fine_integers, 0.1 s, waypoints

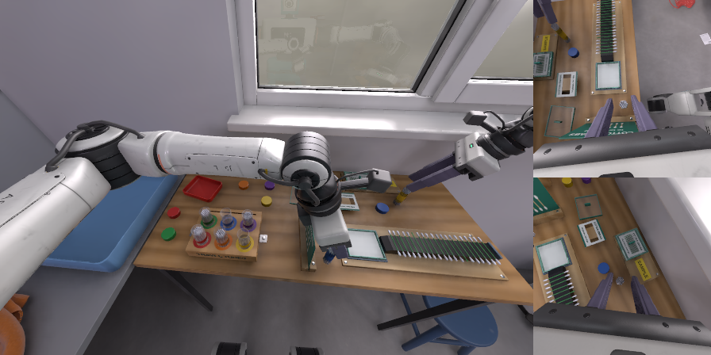R 547 -424 104, 24 35 -91, 83 -55 0, 42. L 345 -148 104, 2 -42 -91, -100 -4 0, 42. Base. Camera 152 4 488, 72 3 -70, 5 -100 0
54733,-42366,10386,-25411,-13643,-5648,4216,34473,-14829,10379,20276,-19444,4507,4197,0,0,0

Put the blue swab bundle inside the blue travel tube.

54750,-42356,10406,-25247,-13776,-5614,4216,34368,-14734,9779,20273,-19445,4506,4197,0,-1,-6
